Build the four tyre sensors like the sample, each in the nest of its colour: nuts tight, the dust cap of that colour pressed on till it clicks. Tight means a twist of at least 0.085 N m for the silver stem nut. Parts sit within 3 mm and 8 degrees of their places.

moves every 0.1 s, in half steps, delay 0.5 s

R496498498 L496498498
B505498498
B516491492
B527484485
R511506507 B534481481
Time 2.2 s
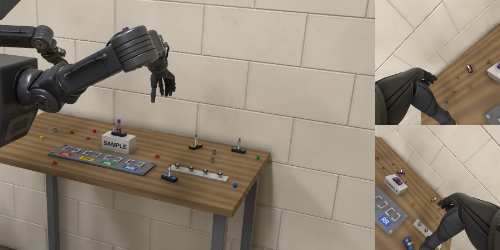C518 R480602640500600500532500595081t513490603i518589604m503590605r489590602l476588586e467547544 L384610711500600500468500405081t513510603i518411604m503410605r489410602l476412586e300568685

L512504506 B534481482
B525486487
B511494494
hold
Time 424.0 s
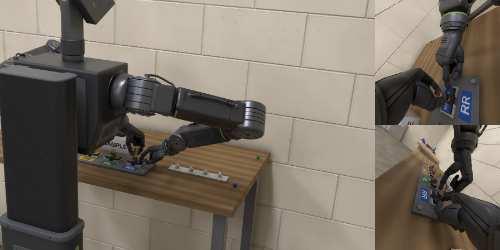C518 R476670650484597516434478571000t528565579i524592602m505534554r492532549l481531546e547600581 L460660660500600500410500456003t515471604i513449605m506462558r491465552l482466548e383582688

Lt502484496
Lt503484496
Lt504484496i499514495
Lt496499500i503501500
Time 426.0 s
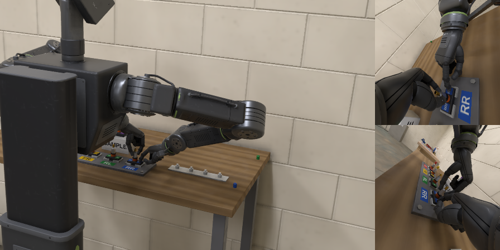C518 R476670650484597516434478571000t528565579i524592602m505534554r492532549l481531546e547600581 L460660660500600500410500456003t513472604i514450605m506462558r491465552l482466548e383582688

Li501515495
hold
Lt497498499i504502499
Lt496500499i504499499
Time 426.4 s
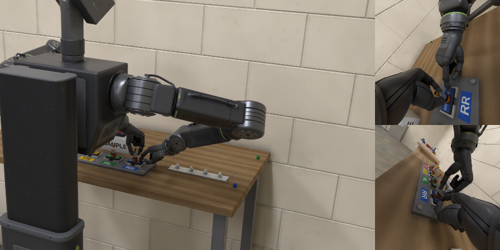C518 R476670650484597516434478571000t528565579i524592602m505534554r492532549l481531546e547600581 L460660660500600500410500456002t510471605i516450605m506462558r491465552l482466548e383582688

Lt495502500i504498500
Lt498503500i501497500
Lt504505500i496495500
Lt510506500i491494500
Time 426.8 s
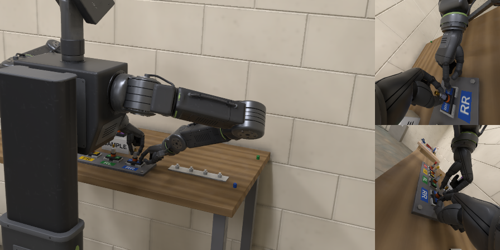C518 R476670650484597516434478571000t528565579i524592602m505534554r492532549l481531546e547600581 L460660660500600500410500456000t506469605i520452605m506462558r491465552l482466548e383582688

Lt512505500i490496500
Lt508500500i493501500
Lt504492498i498508498
Lt501485496i501515496
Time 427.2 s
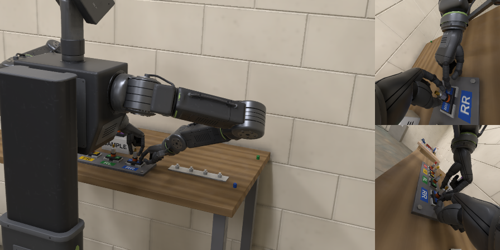C518 R476670650484597516434478571000t528565579i524592602m505534554r492532549l481531546e547600581 L460660660500600500410500456002t502471605i524450605m506462558r491465552l482466548e383582688

Ri499492503 Lt501484496i502515496
Lt497486496i502514496
Li503514495
Lt497486496
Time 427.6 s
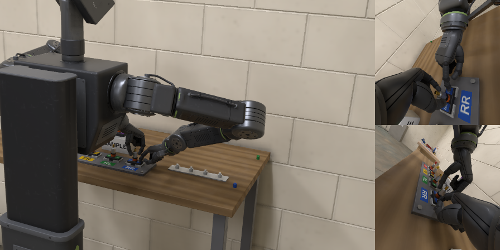C518 R476670650484597516434478571000t528565579i524592602m505534554r492532549l481531546e547600581 L460660660500600500410500456008t514475605i513446605m506462558r491465552l482466548e383582688

Ri499492502 Lt499485495i503515494
Lt500484496
Lt502484496i502514495
hold
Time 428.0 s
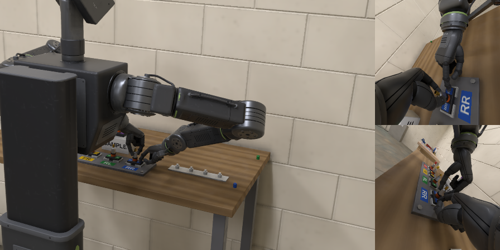C518 R476670650484597516434478571000t528565579i524592602m505534554r492532549l481531546e547600581 L460660660500600500410500456003t514471605i513449605m506462558r491465552l482466548e383582688

Lt503484496i500515495
hold
Lt496499500i504501500
Lt495501499i506499499
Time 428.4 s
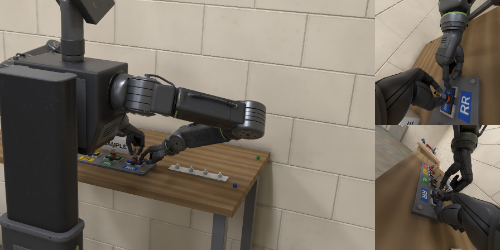C518 R476670650484597516434478571000t528565579i524592602m505534554r492532549l481531546e547600581 L460660660500600500410500456001t509470605i516450605m506462558r491465552l482466548e383582688

Lt496502499i504498499
Ri500492503 Lt502505500i499495500
Lt508506500i493494500
Lt511505500i489495500
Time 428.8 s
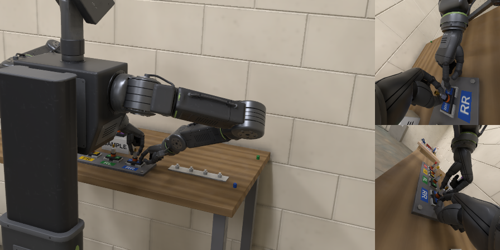C518 R476670650484597516434478571000t528565579i524592602m505534554r492532549l481531546e547600581 L460660660500600500410500456000t506469605i519452605m506462558r491465552l482466548e383582688

Lt509502500i491499500
Lt505496499i496505499
Lt502488497i500512497
Lt501484496i502516496
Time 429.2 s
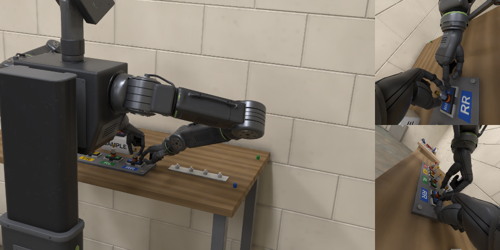C518 R476670650484597516434478571000t528565579i524592602m505534554r492532549l481531546e547600581 L460660660500600500410500456002t503471604i524450605m506462558r491465552l482466548e383582688

Lt498486496
Lt498486496i503514495
Li503514495
Ri499492502 Lt499485496
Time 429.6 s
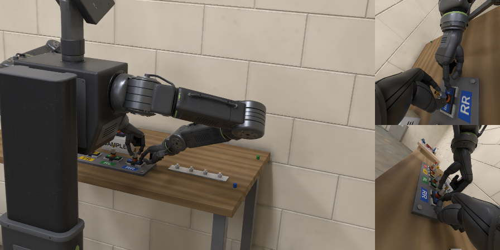C518 R476670650484597516434477571000t528565579i524592602m505534554r492532549l481531546e547600581 L460660660500600500410500456006t514473604i513447605m506462558r491465552l482466548e383582688

Lt500484496i502514495
hold
Lt502484496i502515495
Lt503484496
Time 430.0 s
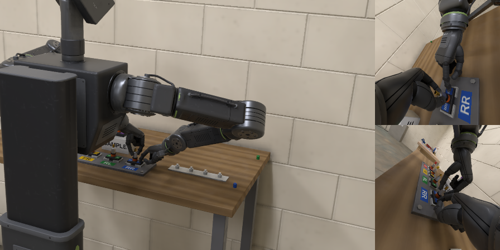C518 R476670650484597516434477571000t528565579i524592602m505534554r492532549l481531546e547600581 L460660660500600500410500456003t512471604i514450605m506462558r491465552l482466548e383582688

hold
Lt497499500i502501500
Lt495501500i504499500
Lt496502500i504498500
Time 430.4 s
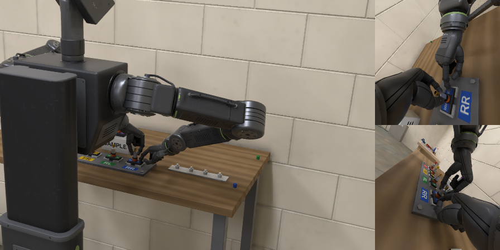C518 R476670650484597516434478571000t528565579i524592602m505534554r492532549l481531546e547600581 L460660660500600500410500456001t509470605i517450605m506462558r491465552l482466548e383582688

Lt500504499i501496499
Ri499493503 Lt506506500i495494500
Lt510506500i490494500
Lt511504500i490497500
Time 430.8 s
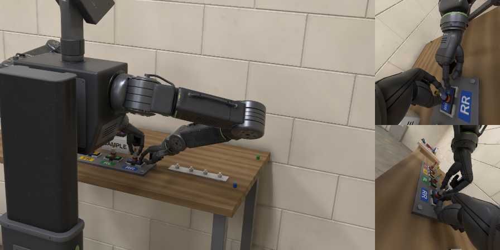C518 R476670650484597516434478571000t528565579i524592602m505534554r492532549l481531546e547600581 L460660660500600500410500456000t505469605i521452605m506462558r491465552l482466548e383582688

Lt507498499i494503499
Lt503490498i499510498
Ri500493502 Lt501485496i502515496
Lt497485496i502515496
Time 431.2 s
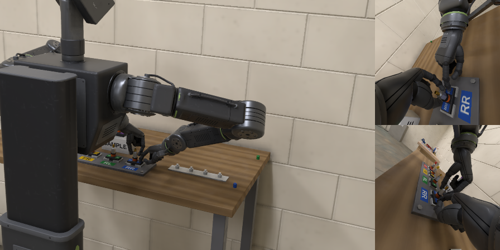C518 R476670650484597516434478571000t528565579i524592602m505534554r492532549l481531546e547600581 L460660660500600500410500456006t506473605i521447605m506462558r491465552l482466548e383582688

hold
Li503514495
Lt499485496i503514495
Ri499492502
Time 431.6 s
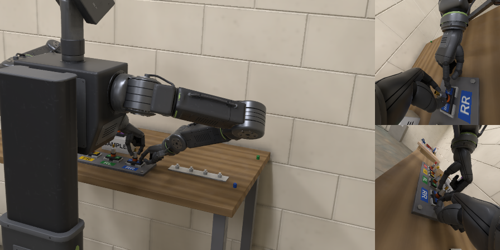C518 R476670650484597516434477571000t528565579i524593602m505534554r492532549l481531546e547600581 L460660660500600500410500456004t514472604i513448605m506462558r491465552l482466548e383582688

Lt501484496i501514495
Li502515495
Lt502484496
Ri499492503 Lt503484496
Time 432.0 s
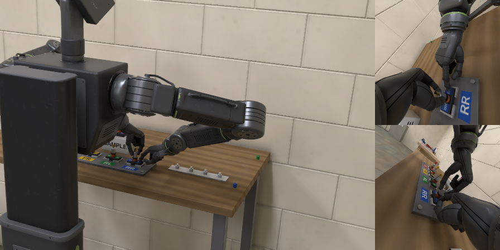C518 R476670650484597516434478571000t528565579i524593602m505534554r492532549l481531546e547600581 L460660660500600500410500456003t511471604i515450605m506462558r491465552l482466548e383582688

Lt498498500i502502500
Lt496500500i503499500
Lt496502500i505498500
Lt498503499i502497499
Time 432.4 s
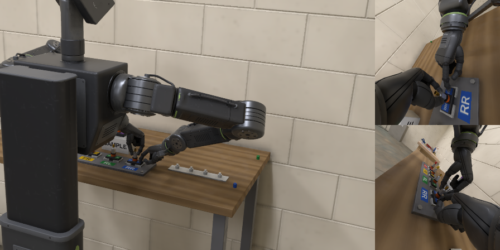C518 R476670650484597516434478571000t528565579i524592602m505534554r492532549l481531546e547600581 L460660660500600500410500456000t508470605i519451605m506462558r491465552l482466548e383582688

Lt503505500i497495500
L499500498t509506500i492494500
Lt511505500i489496500
Ri500492503 Lt509501499i492500499
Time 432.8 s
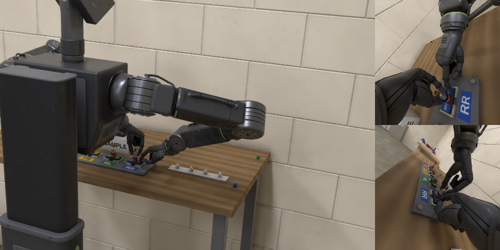C518 R476670650484597516434478571000t528565579i524592602m505534554r492532549l481531546e547600581 L460660660500600500410500456000t503469605i523452606m506462558r491465552l482466548e383582688

Lt505494498i497507498
Lt502487497i501513497
Lt501484496i502515496
Ri499493502 Lt497486497i502514496
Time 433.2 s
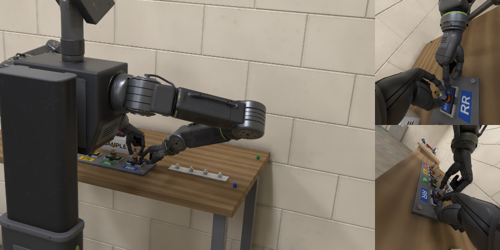C518 R476670650484597516434478571000t528565579i524592602m505534554r492532549l481531546e547600581 L460660660500600500410500456007t508474605i519446605m506462558r491465552l482466548e383582688

Lt497486496
Lt498486496i503514495
Lt499485495
Li503515495
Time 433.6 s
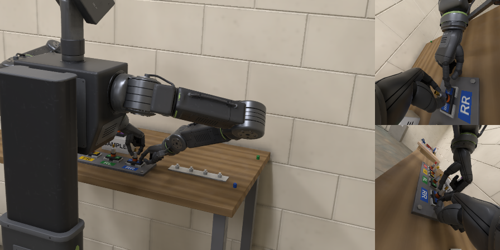C518 R476670650484597516434477571000t528565579i524592602m505534554r492532549l481531546e547600581 L460661660500600500410500456004t514472604i513449605m506462558r491465552l482466548e383582688

Lt501484496
Lt502483496i502514495
Ri500492502 Li501514495
hold
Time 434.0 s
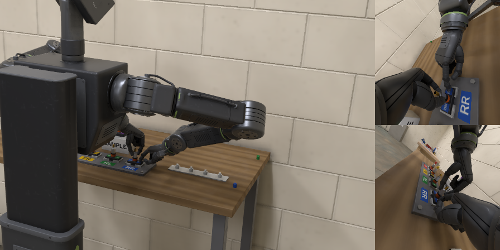C518 R476670650484597516434478571000t528565579i524593602m505534554r492532549l481531546e547600581 L460660660500600500410500456003t511471605i514450605m506462558r491465552l482466548e383582688

Lt497499500i502500500
Lt495502500i503497500
Lt497503500
Ri499492503 Lt501505500i500495500
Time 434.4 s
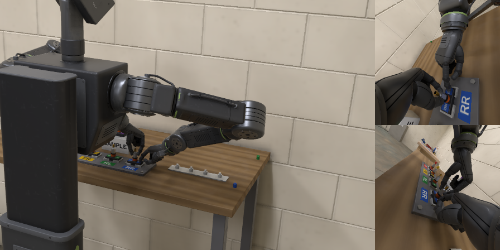C518 R476670650484597516434478571000t528565579i524593602m505534554r492532549l481531546e547600581 L460660660500600500410500456000t507470605i519452605m506462558r491465552l482466548e383582688

Lt507506500i494494500
Lt511505500i490495500
Lt510502500i491498500
Lt506497499i495504499
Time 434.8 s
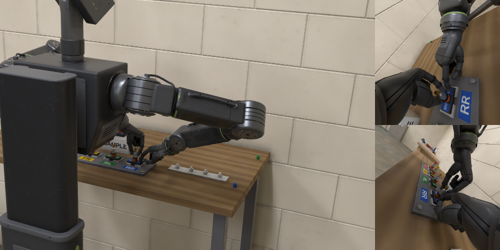C518 R476670650484597516434478571000t528565579i525592602m505534554r492532549l481531546e547600581 L460660660500600500410500456000t503469605i523451605m506462558r491465552l482466548e383582688

Lt502489497i499511497
Lt501485496i502516496
Lt497486496i502515496
hold
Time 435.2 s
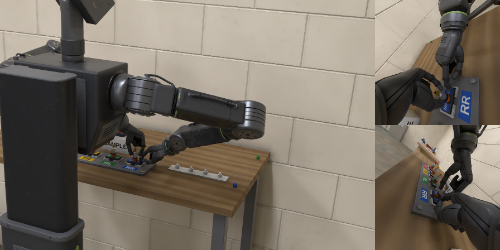C518 R476670650484597516434478571000t528565579i524592602m505534554r492532549l481531546e547600581 L460661660500600500410500456008t509474605i518446605m506462558r491465552l482466548e383582688

Lt498486496
Lt499485496i503514495
Lt500484495
Lt500484495i504514494
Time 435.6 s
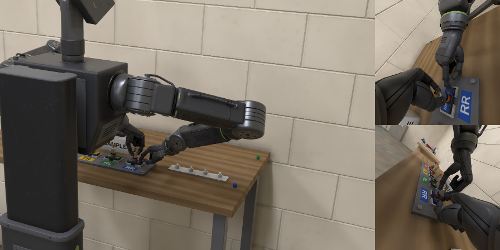C518 R476670650484597516434478571000t528565579i524592602m505534554r492532549l481531546e547600581 L460661660500600500410500456003t514472604i513449604m506462558r491465552l482466548e383582688

Lt501484496i503514495
Lt502483496i501515495
hold
Lt498498500i502501500
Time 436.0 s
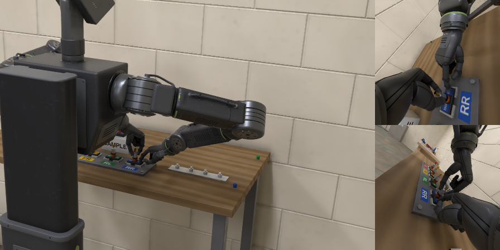C518 R476670650484597516434478571000t528565579i524592602m505534554r492532549l481531546e547600581 L460660660500600500410500456003t512472605i513450605m506462558r491465552l482466548e383582688

Lt496501500i504499500
Lt495502499i504498499
Lt499503499i501496499
Lt504505500i496494500
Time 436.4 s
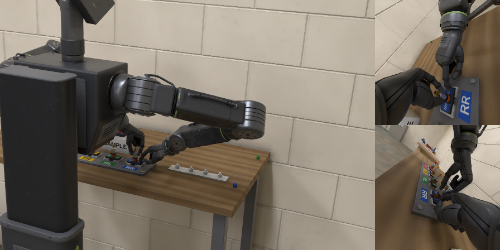C518 R476670650484597516434478571000t528565579i524592602m505534554r492532549l481531546e547600581 L460660660500600500410500456000t507469605i520452605m506462558r491465552l482466548e383582688

Lt509506500i491494500
Lt511504500i490496500
Lt508500500i493501500
Lt504492498i498508498
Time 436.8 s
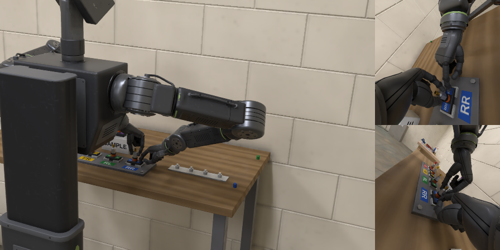C518 R476670650484597516434478571000t528565579i524592602m505534554r492532549l481531546e547600581 L460661660500600500410500456000t503469605i524452605m506462558r491465552l482466548e383582688

Lt501485497i501515497
Lt501484496i502515496
Lt498486496
Li503514495
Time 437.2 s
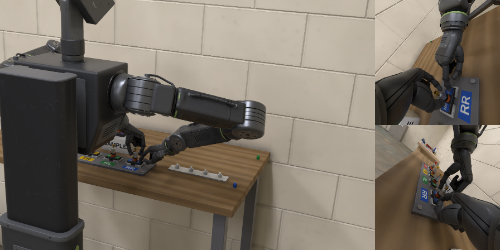C518 R476670650484597516434478571000t528565579i524592602m505534554r492532549l481531546e547600581 L460661660500600500410500456009t512475604i515445605m506462558r491465552l482466548e383582688

Lt498486495
Lt499485495i503515494
Lt500484495
Ri499492502 Lt501484496i502515495
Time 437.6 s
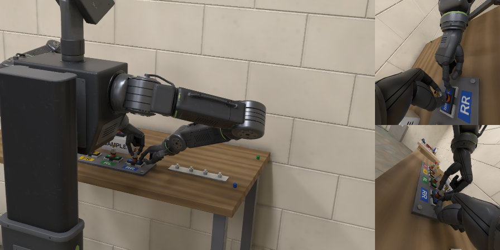C518 R476670650484597516434478571000t528565579i524592602m505534554r492532549l481531546e547600581 L460660660500600500410500456003t514472604i513449605m506462558r491465552l482466548e383582688

Lt502484496
Lt503484496
Lt504484496
Lt497499500i504500500
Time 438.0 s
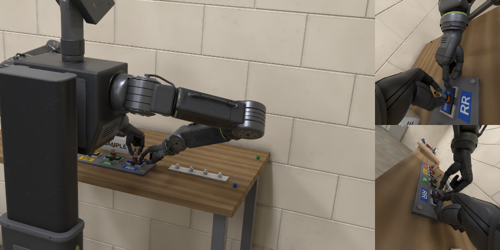C518 R476670650484597516434478571000t528565579i524592602m505534554r492532549l481531546e547600581 L460660660500600500410500456002t510471604i516450605m506462558r491465552l482466548e383582688

Ri499492503 Lt495501500i506498500
Lt496502500i504497500
Lt501505500i498495500
Lt508506500i493495500
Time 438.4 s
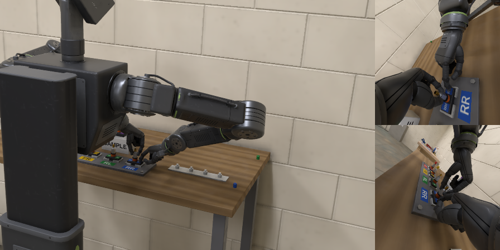C518 R476670650484597516434478571000t528565579i524592602m505534554r492532549l481531546e547600581 L460660660500600500410500456000t507469605i520452605m506462558r491465552l482466548e383582688

Lt511505500i489496500
Lt510502499i492499499
Lt506495499i496505499
Lt502488497i500512497
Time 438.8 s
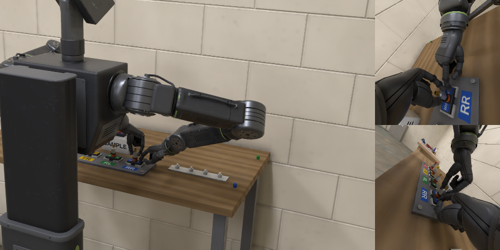C518 R476670650484597516434478571000t528565579i524592602m505534554r492532549l481531546e547600581 L460661660500600500410500456001t502470605i525450605m506462558r491465552l482466548e383582688

Lt501484496i502515496
Lt497486496i502515495
Lt497486496
Ri500492502 Li503514495
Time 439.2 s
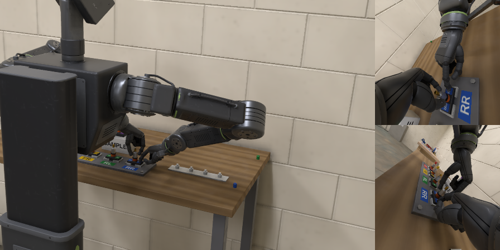C518 R476670650484597516434478571000t528565579i524592602m505534554r492532549l481531546e547600581 L460661660500600500410500456008t513475604i514446605m506462558r491465552l482466548e383582688

Lt499485496i503514495
Lt500484495i503514495
Li502514495
Ri499492503 Lt502484496
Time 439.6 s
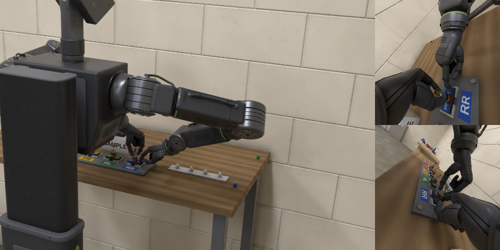C518 R476670650484597516434478571000t528565579i524592602m505534554r492532549l481531546e547600581 L460660660500600500410500456003t514471604i513449605m506462558r491465552l482466548e383582688

Lt503484496i501515495
Lt504484496i499514495
Lt497498500i502501500
Lt496501500i503498500
